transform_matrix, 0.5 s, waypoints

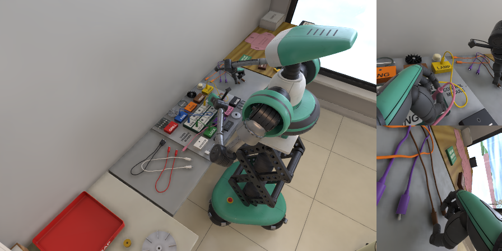R 393 -432 835, -43 -7 -90, 16 -99 0, 19, tips 17 23 107, 17 71 108, 7 44 74, -10 40 66, -22 39 59. L 400 -139 881, -4 -75 -66, -100 9 -5, 2, tips 17 -34 106, 19 -57 108, 6 -45 63, -10 -43 56, -22 -42 51. Base. Camera -98 951 1942, 37 -55 -75, -83 -56 0
right matrix: 0.888 0.156 -0.433 0.393 0.141 -0.988 -0.067 -0.432 -0.438 -0.001 -0.899 0.835; gripper: 0.019; thumb: 0.017 0.023 0.107; index: 0.017 0.071 0.108; middle: 0.007 0.044 0.074; ring: -0.010 0.040 0.066; little: -0.022 0.039 0.059
left matrix: -0.092 -0.995 -0.036 0.400 -0.653 0.088 -0.752 -0.139 0.751 -0.046 -0.658 0.881; gripper: 0.002; thumb: 0.017 -0.034 0.106; index: 0.019 -0.057 0.108; middle: 0.006 -0.045 0.063; ring: -0.010 -0.043 0.056; little: -0.022 -0.042 0.051
base: 0.000 0.000 0.000

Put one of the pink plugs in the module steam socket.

right matrix: 0.888 0.157 -0.432 0.393 0.141 -0.988 -0.069 -0.433 -0.437 0.001 -0.899 0.818; thumb: 0.016 0.023 0.107; index: 0.016 0.071 0.108; middle: 0.007 0.044 0.073; ring: -0.010 0.041 0.066; little: -0.021 0.039 0.059
left matrix: -0.092 -0.995 -0.036 0.403 -0.654 0.088 -0.752 -0.141 0.751 -0.046 -0.659 0.868; gripper: 0.000; thumb: 0.019 -0.045 0.101; index: 0.020 -0.048 0.102; ring: -0.010 -0.044 0.056; little: -0.021 -0.041 0.051
